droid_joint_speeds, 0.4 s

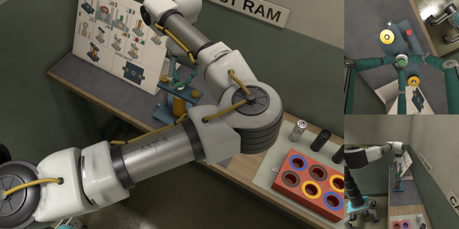R joints 110 59 -109 110 98 -85 -56, 545 -322 192, 0 0 -100, -26 96 0, 27, tips 0 -20 199, 17 10 200, -17 11 200. Torso joints 423. Base. Camera -74 -487 938, 54 17 -82, 29 -96 0

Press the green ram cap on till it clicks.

[-0.03, 0.00, -0.01, 0.00, -0.02, 0.02, 0.04, 0.90, 0.000, 0.009, 0.000, -0.015, -0.010, 0.000, 0.012, -0.009, 0.001, 0.000, 0.000, 0.000, 0.000]
